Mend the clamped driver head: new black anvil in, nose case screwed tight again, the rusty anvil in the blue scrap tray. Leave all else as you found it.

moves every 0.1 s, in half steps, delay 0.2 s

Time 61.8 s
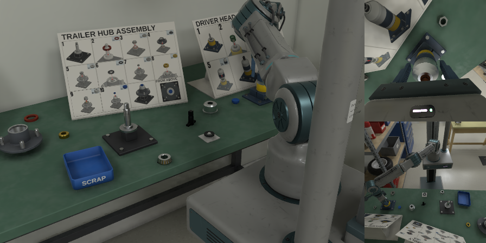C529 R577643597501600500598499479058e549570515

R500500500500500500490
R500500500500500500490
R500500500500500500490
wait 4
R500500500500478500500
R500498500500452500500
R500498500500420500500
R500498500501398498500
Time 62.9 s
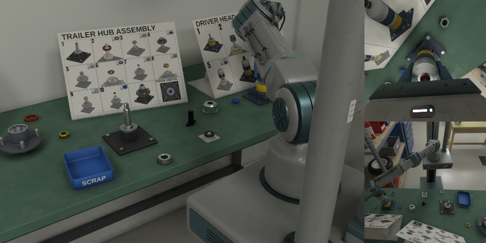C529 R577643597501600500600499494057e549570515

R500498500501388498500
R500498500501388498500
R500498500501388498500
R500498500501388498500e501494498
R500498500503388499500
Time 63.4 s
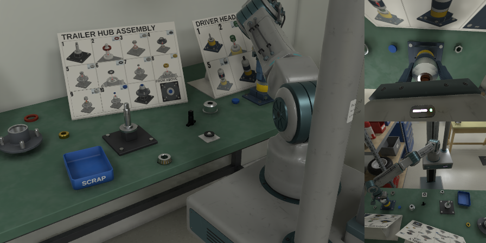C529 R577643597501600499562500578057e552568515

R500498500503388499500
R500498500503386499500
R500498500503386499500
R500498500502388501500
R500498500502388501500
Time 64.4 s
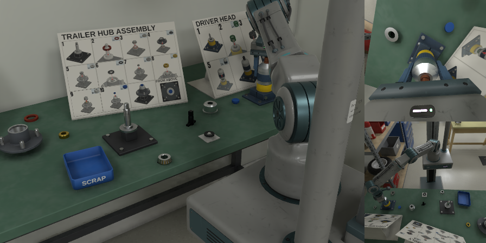C529 R577643597501600499401501512057e558564514

R498498499502388501500
R498498499500386500500
R500498500500386500500
R500498500500388500500
R500498500500388500500
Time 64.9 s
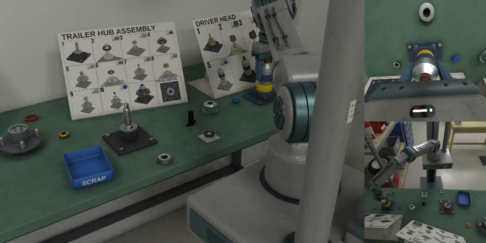C529 R577643597501600500438501422057e560562514

R500498500500388500500
R500498500500388500500
R500498500500388500500
R500498500500388500500
R500498500500388500500
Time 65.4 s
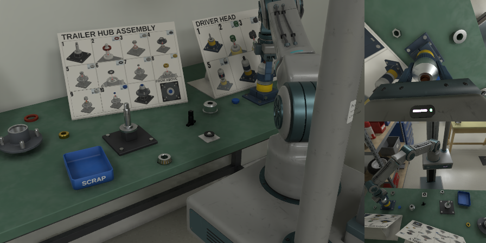C529 R577643597501600500533500406057e565561513

R500498500500390500500
R500498500500402500500
R500498500500418500500e505498498
R500498500500446500500
R500498500500470500517
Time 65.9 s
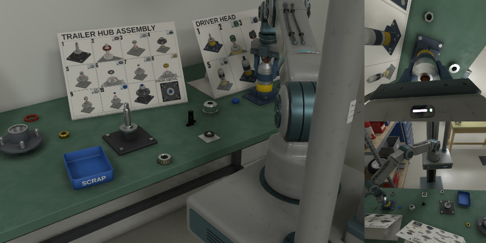C529 R577643597501600500591499458057e568561513

R500498500500486500500
hold
hold
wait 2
R499500497500528500500
R499500497500558500500
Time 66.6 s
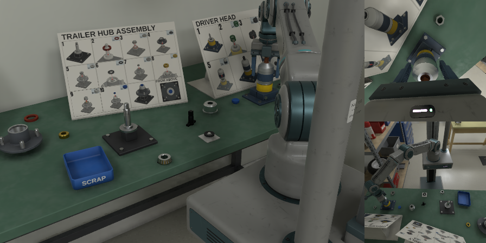C529 R577642597501600500596499472074e569561513

R500500500500586500500
R500500500500604500500
R500502500500614500500
R500500500500616500500
R500500500500616500500
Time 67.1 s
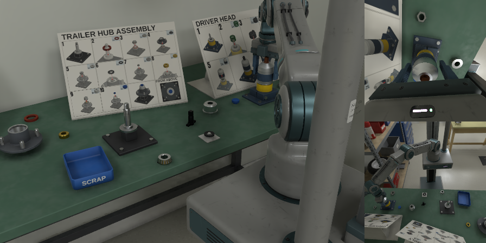C529 R577643597501600500549500413074e566560513

R500500500500616500500
R500500500500616500500
R498500499499616502500
R500500500499616502500e480508500
R500500500500616500500
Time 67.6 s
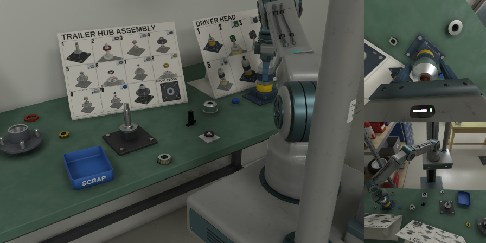C529 R577643597501600500449501414074e562561513

R498502499500614500500
R500500500500614500500
R503500499499616502500
R500500500499616502500
R498500499500616500500
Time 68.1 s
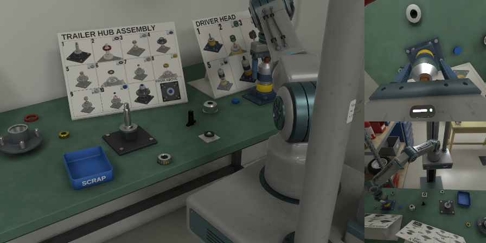C529 R577643597501600500401501490074e558563514

R498500499500616500500
R500500500500616500500
R502502501500614500500
R500500500500604500500
R500500500500590500500e487510501
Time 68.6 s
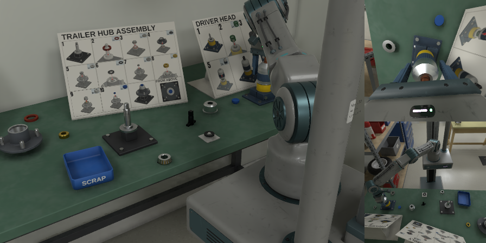C529 R577643597501600500441501581074e555565514

R500500500500562500500
R500500500500536500460
R500498500502518501460
R500498500502508501460
R500500500500502500490
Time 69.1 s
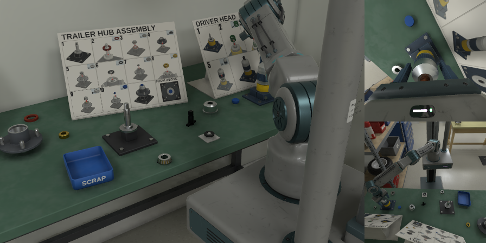C529 R577643597501600500498500600057e553566514

R500500500502500501490
R500500500502498501490
hold
hold
hold
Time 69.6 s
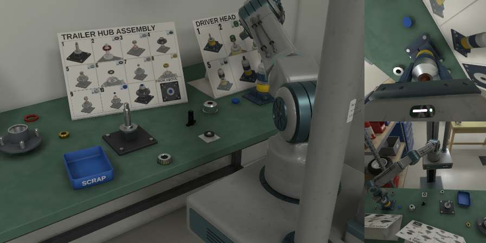C529 R577643597501600500498500600057e553566514

R500500500500476500500
R500500500500448500500
R500500500500420500500
R500500500500404500500
R500500500500394500500
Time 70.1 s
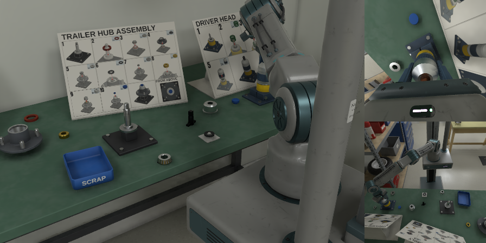C529 R577643597501600500466501594057e554565514

R500500500500392500500
R500500500500392500500
R500500500500394500500e507496499
R500500500500394500500
R500500500500394500500
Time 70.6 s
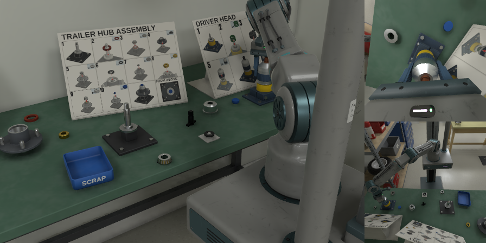C529 R577643597501600500401501517057e557564514

R500500500500392500500
R500500500500392500500
R500500500500392500500
R500500500501394498500
R500500500501394498500
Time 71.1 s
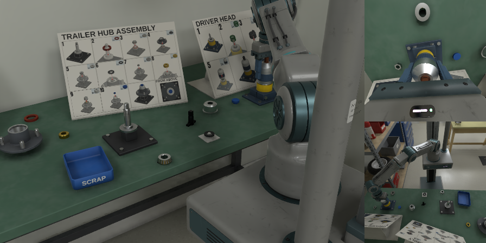C529 R577643597501600500430500429057e560562514

R500500500501392498500
R500500500501392498500
R500500500501394498500
R500500500500394500500e508498497
R500500500502392501500
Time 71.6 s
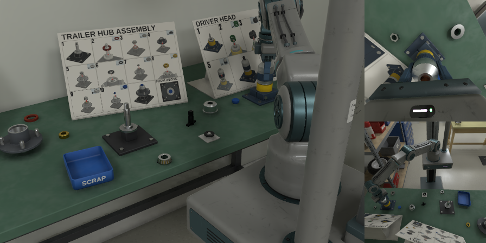C529 R577643597501600499509499400057e564561513

R500500500502392501500
R498500499502396501500
R498500499502408501500
R498500499502424501500
R500500500502448501500
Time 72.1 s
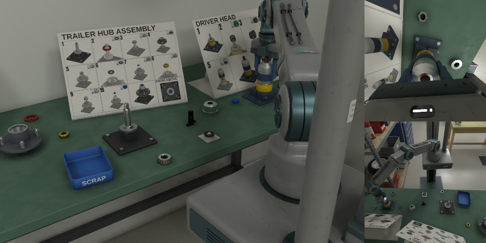C529 R577643597501600500585499447057e567561513

R500500500502470501517
R500500500502486501500
R500500500
hold
R500500500500502500500
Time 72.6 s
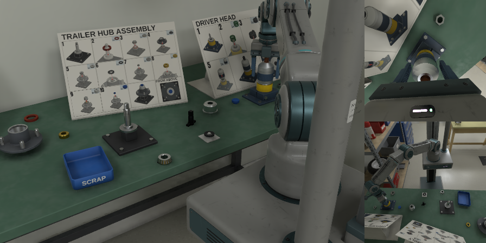C529 R577643597501600500596499472074e569560513

hold
hold
hold
R500500500500526500500
R500500500500558500500
R500500500500586500500
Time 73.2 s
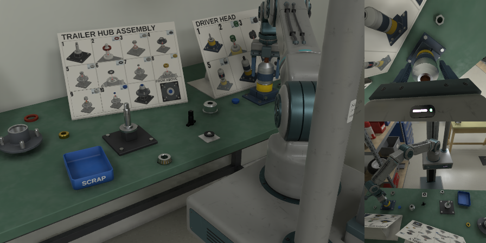C529 R577643597501600500594499465074e568561513

R498498499500604500500
R498498499500614500500
R500500500500616500500
R500500500500616500500e478504501
R500500500500616500500
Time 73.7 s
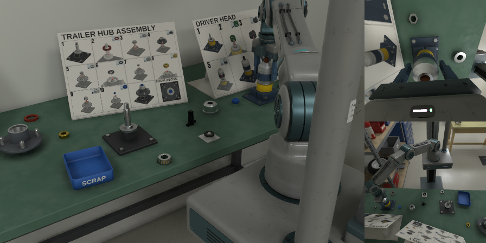C529 R577643597501600500539500408074e565561513

R498500499500616500500
R500500500499616502500
R500500500499614502500
R500500500500614500500
R500500500500616500500
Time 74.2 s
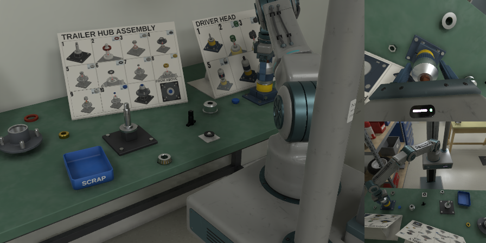C529 R577643597501600500440500420074e561562514

R500500500500616500500
R500500500500616500500
R498500499500616500500e480508500
R500500500500616500500
R500500500500616500500
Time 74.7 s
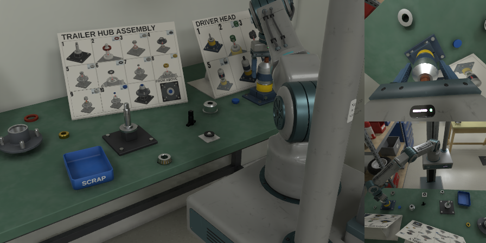C529 R577643597501600500402501521074e557563514

R500500500500616500500
R500498500501614503500
R500498500502604501500
R503500499500590500500
R500500500500562500500
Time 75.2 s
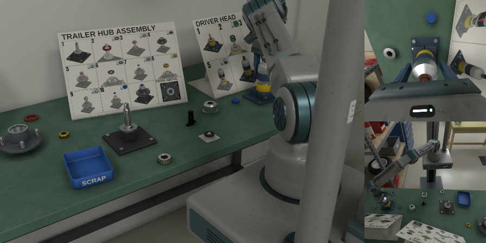C529 R577642597501600500466500594074e554565514

R498500499500536500460
R498500499500518500460
R500500500500508500460
R500500500500502500490
R500500500500500500490
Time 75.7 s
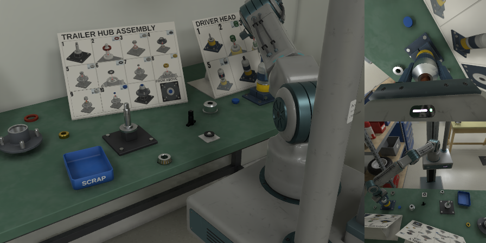C529 R577642597501600500499500600057e553566514

R500500500500498500490
hold
hold
hold
R500500500500476500500
R500500500500448500500e500500500
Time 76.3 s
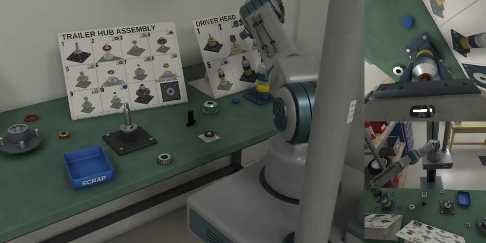C529 R577642597501600500497500600057e553566514

R500500500500420500500
R500500500500402500500
R500500500500394500500
R500500500500394500500
R500500500500394500500
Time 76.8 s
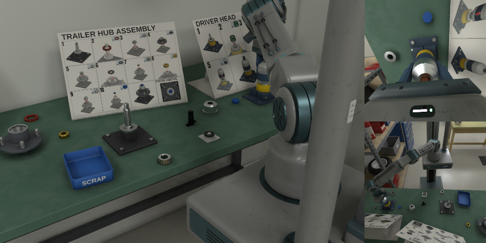C529 R577642597501600500427501568057e555565514

R500500500500392500500
R500500500501392498500
R500500500501392498500
R500500500501394498500
R500500500501394498500e504496500
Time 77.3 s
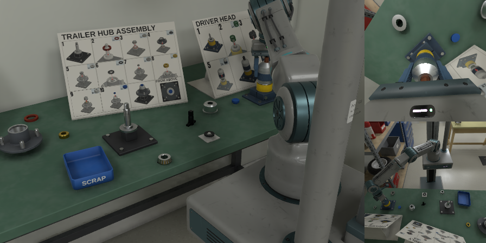C529 R577642597501600500401501488057e559563514

R500502500501392498500
R500502500501392498500
R500502500501392498500
R500502500503394499500
R500502500503394499500
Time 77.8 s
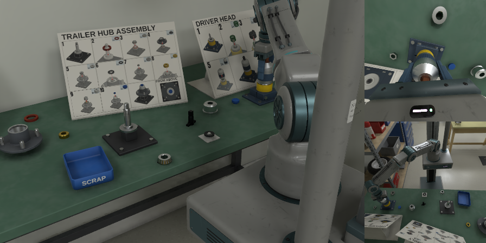C529 R577642597501600499462500408057e562562514

R500502500503392499500
R500502500502392501500
R498502499502392501500
R498502499502394501500
R498502499502396501500
